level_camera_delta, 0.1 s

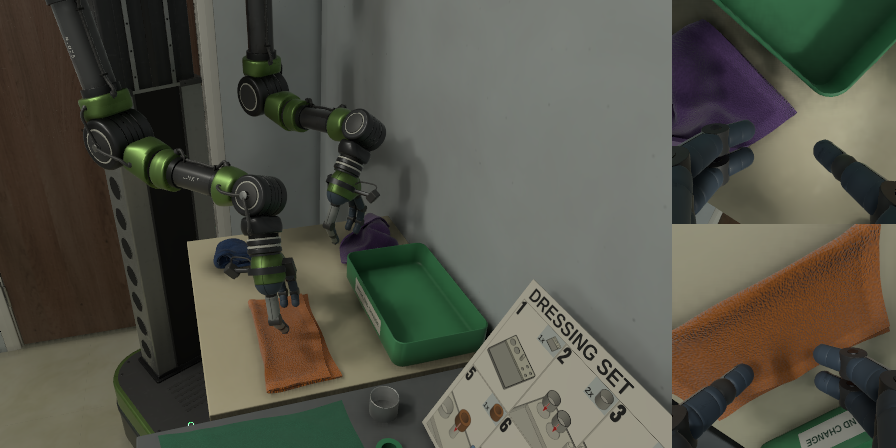R -77 678 825, 23 96 14, 9 -17 98, 46, tips 0 -32 146, 12 31 147, -12 31 147. L 34 658 1093, 3 100 3, -62 4 -78, 45, tips 0 32 146, 12 -31 147, -12 -31 147. Base. Camera 1564, 1 50 86, 100 -2 0

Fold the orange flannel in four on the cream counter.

R504504510480457521501t500500500i500500500m500500500 L519500518498494503501t500500500i500499500m500500500 B500500500
